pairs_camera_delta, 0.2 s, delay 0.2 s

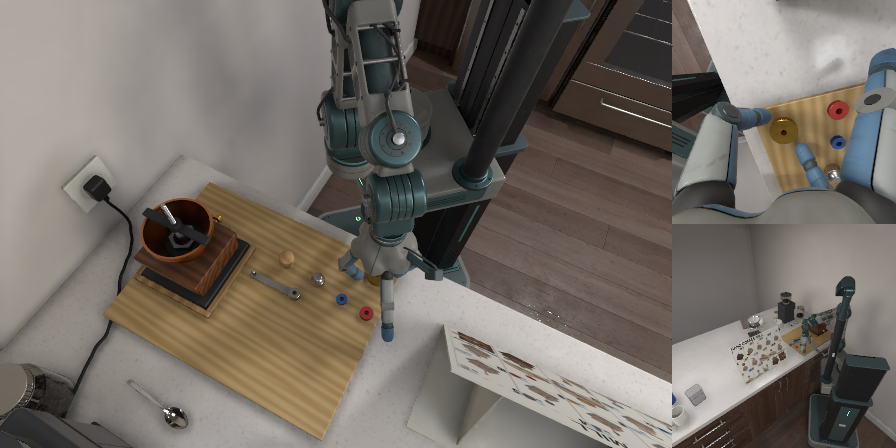R 80 92 819, -1 50 86, -100 6 -4, 54, tips 0 -36 158, 125 0 138, 0 37 158, -125 0 138. Base. Camera 1699, 1 -50 -87

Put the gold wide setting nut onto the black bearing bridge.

position x=+0 y=+4 z=+7 grip=+1 thumb thumb_x=+0 thumb_y=+0 thumb_z=+0 index index_x=-1 index_y=+0 index_z=+0 middle middle_x=+0 middle_y=+0 middle_z=+0 ring ring_x=+1 ring_y=+0 ring_z=+0 | base forward=+0 left=+0 turn_left=+0.0
